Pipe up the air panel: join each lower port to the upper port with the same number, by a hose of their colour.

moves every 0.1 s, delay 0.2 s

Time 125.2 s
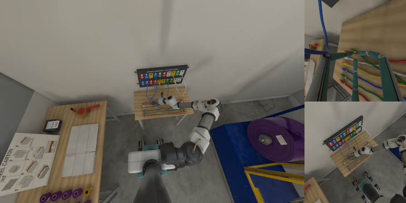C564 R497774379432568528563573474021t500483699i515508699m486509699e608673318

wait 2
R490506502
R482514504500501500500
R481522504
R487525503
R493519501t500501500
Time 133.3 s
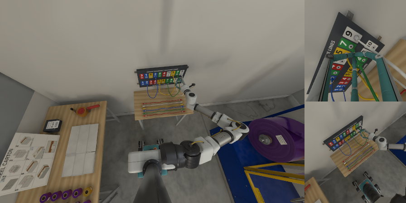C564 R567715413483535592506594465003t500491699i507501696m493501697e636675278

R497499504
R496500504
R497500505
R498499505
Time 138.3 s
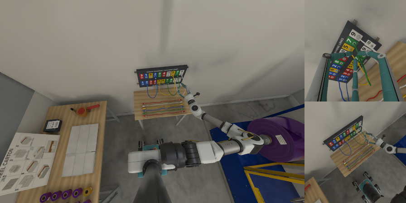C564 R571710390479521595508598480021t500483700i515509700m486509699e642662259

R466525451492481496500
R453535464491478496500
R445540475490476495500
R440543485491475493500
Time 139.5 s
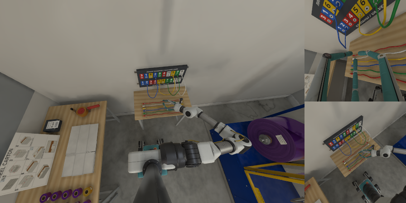C564 R528741363433548556543587477021t500483700i515509700m486509699e637688260

R447547520492474491500
R456545528492477492500
R464540534493481493500
R466536537494484493500
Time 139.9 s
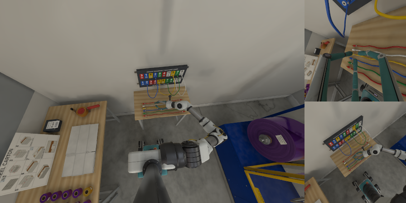C564 R509758366426560530558580486021t500483700i515509700m486509699e620711276

R463528532496487495500
R458520524497490496500
R466512513
R479505506
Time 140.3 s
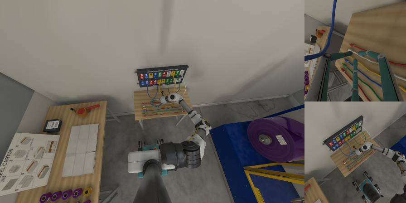C564 R497771376426566510566575493021t500483700i515509700m486509699e601719295

hold
R498500500500500499500
hold
hold
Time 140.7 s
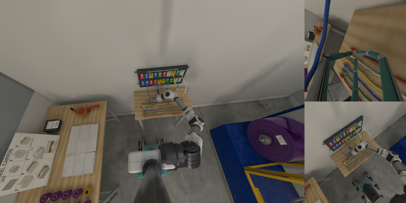C564 R489775379427568505568574495021t500483700i515509700m486509699e592720301

hold
R499498499
hold
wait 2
R492503500
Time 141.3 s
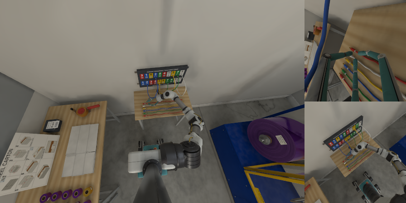C564 R489775379427568505568573495021t500483700i515509700m486509699e592720302

R485509501
R479514502500499500500
R480517502
R485518501
R493519500
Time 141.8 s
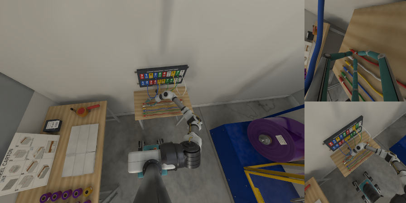C564 R485778380427568504568573495021t500483700i515509700m486509699e589721303

R497514499
hold
hold
hold
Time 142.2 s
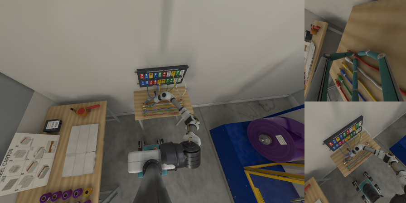C564 R482783381427568504568573496020t500483700i514507699m486507699e584723304

Rt500508500i488495499m512495499
Ri475488489m525487489
Ri477489489
hold
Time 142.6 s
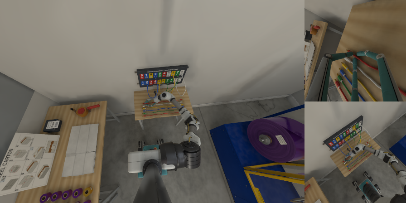C564 R482784381427568504568573495007t500488700i508504699m491504698e584723304

Rt500504499
Rt500506498
Rt500508498
Rt500510497
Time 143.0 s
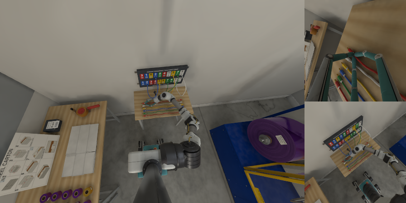C564 R482784380427568504568573496004t500489700i506500697m492500697e584723304

Rt500511497
Rt500512497
Rt500513496
Rt500513496
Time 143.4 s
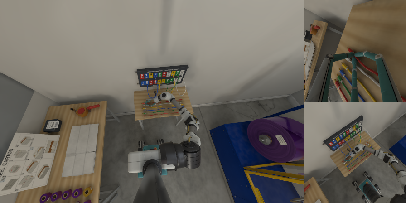C564 R482784380427568504568573496003t500490700i506501697m492501697e584723304

Rt500513495
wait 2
Rt500513494
R500500499
hold
Rt500512495
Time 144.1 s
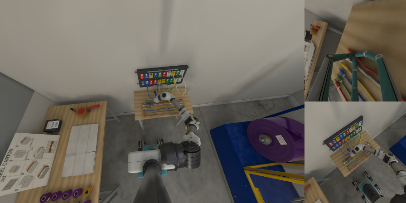C564 R482784380427568504568573496002t500492699i506502697m492502696e584723303

Rt500511496
Rt500510497
Rt500510498
Rt500509499
Rt500508499
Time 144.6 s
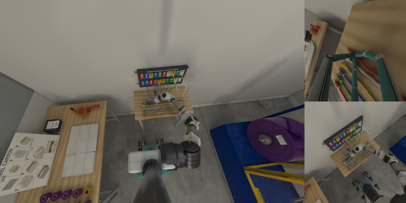C564 R483784380427568504568573496002t500492699i506502697m492502696e584724303

R500497500t500506500
R502487500t500504500
R505477500t500502500
R507469500t500500499
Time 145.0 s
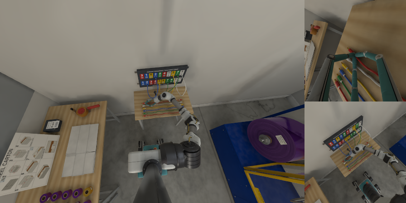C564 R483783381427568504568573496000t500494700i506503697m494501696e584723303

R508469500t500498500
R505478500500499500500
hold
R500495499
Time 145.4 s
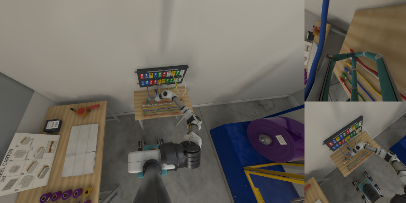C564 R485775381427568504568573496002t500491700i506501697m494499695e588721304

hold
hold
hold
R502496492501506501500
R505493484503512502500
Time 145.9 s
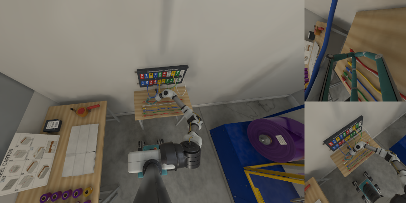C564 R485773381427568503568573496002t500491700i506501697m494499695e589719305

R511488475504518504500
R517481469506520507500
R524470467508521512500
R530462468510520517500
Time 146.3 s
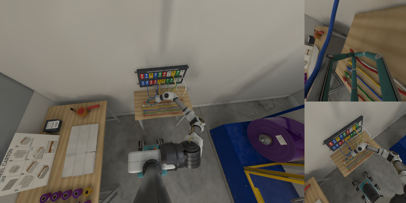C564 R487772378427567513566574491002t500491700i506501697m494499695e596720298

R534457472511519521500
R533457478510519524500
R530461484508521525500
R527465488507524526500
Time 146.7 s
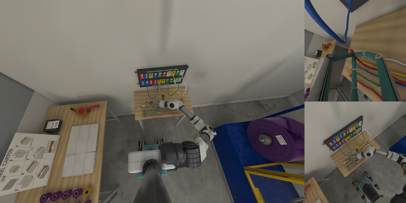C564 R496760370423552536550585485002t500491700i506501697m494499695e613719278

R525468490505526524500
R523471492503528522500
R519474494502526517500
R514477495501523514500
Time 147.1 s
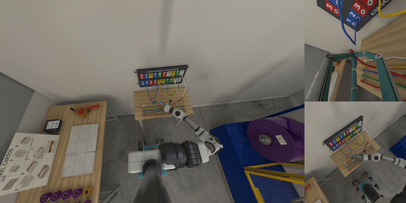C564 R504746366423526559520597484002t500490700i506500697m494498695e616723255

R510480496501518510500
R507481497500515507500
R507481498499515505500
R508480498498516503500
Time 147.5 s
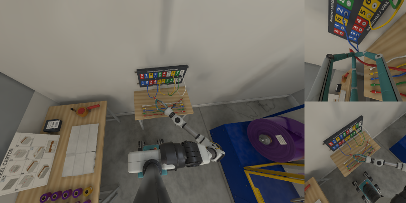C564 R512738366438513578499598482002t500490700i506500697m494498695e618722246

R510480499496518502500
R511479500495519500500t500501499
R510479503494519498500
R509481507493519496500
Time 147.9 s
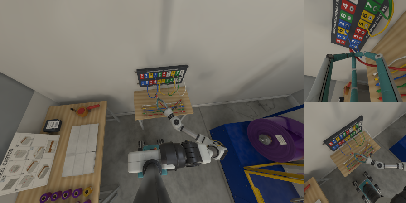C564 R516732366452512587491598482002t500490700i506500697m494499695e622718250

R507486514491518494500
R504491520489516492500
R498500527487512489500
R492507533484508487500
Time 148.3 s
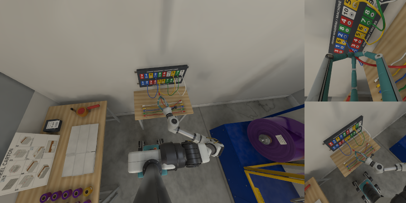C564 R521726369472520594489597476003t500490700i506500696m494498695e617722257

R486516542483505486500
R481522550484504487500
R477528559489503491500
R474531562494502495500
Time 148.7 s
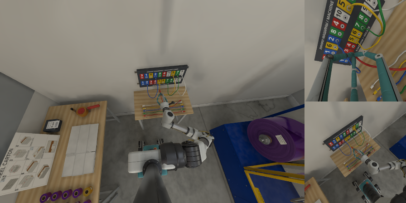C564 R521729380486537592498592462003t500490700i506500696m494498695e606727273

R476529558
R480524548
R487515531
R493507516
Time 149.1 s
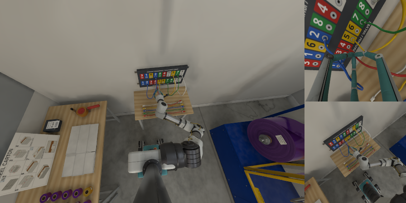C564 R514740399492547588504588453003t500490700i506500696m494498695e593730289

hold
hold
R499499499
hold
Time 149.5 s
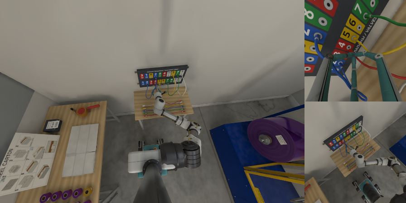C564 R511744407492547588504588453003t500490700i506500696m494498695e588730293

hold
R499499499
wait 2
R501498501
R503496503
R503497505
R501499505
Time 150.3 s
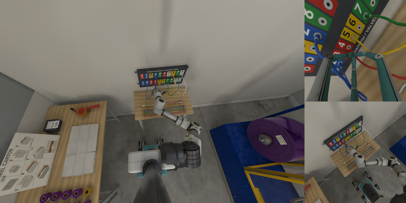C564 R511744407492547588504588453003t500490700i506500696m494498695e588730293

R498500504
R497500504
R497500505
R497500506
